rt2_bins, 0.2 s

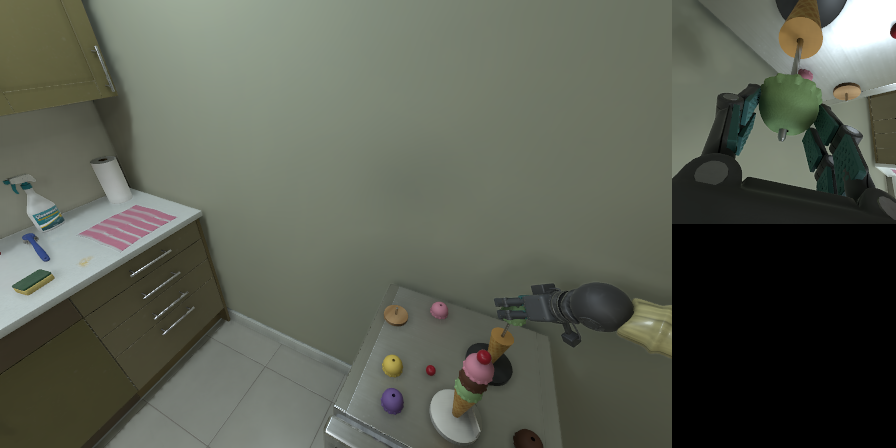R 653 -446 255, 64 11 -76, -17 99 0, 59. Base. Camera 139 1 853, 83 2 -56, 3 -100 0

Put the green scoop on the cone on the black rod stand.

0 128 128 96 128 128 128 128 128 128 128
